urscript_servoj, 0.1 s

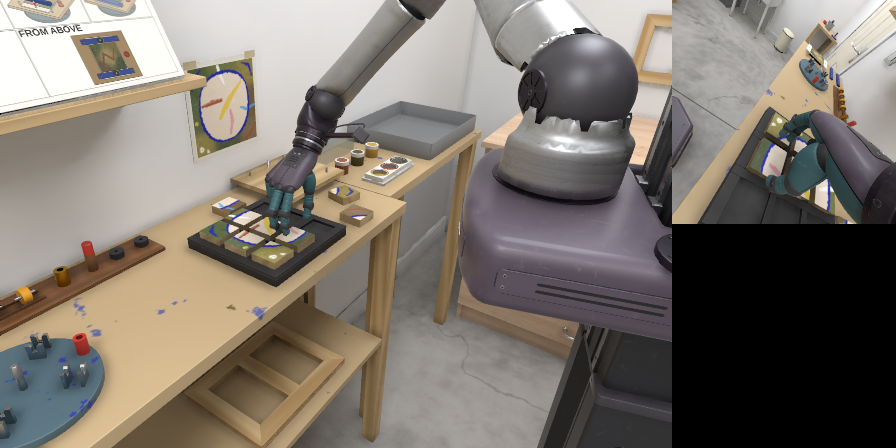R joints 59 66 31 88 9 48 -122, 469 -178 933, 1 3 -100, 28 96 3, 61, tips 15 9 125, 24 84 125, 6 85 125, -10 41 66, -21 39 60. Torso joints 847. Base. Camera 153 585 1385, 25 -84 -49, -95 -30 2
servoj([1.0342, 1.1514, 0.5466, 1.5339, 0.1564, 0.8344, -2.1279])
rq_move(94)
set_thumb([0.015, 0.009, 0.125])
set_index([0.024, 0.084, 0.125])
set_middle([0.006, 0.085, 0.125])
set_ring([-0.010, 0.041, 0.066])
set_little([-0.021, 0.039, 0.060])
set_torso([0.847])
set_base([0.000, 0.000, 0.0000])

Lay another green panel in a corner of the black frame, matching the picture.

servoj([1.0452, 1.1531, 0.5438, 1.5278, 0.1529, 0.8447, -2.1370])
rq_move(93)
set_thumb([0.015, 0.008, 0.125])
set_index([0.024, 0.086, 0.125])
set_middle([0.006, 0.086, 0.125])
set_ring([-0.010, 0.041, 0.065])
set_base([0.000, 0.000, 0.0001])
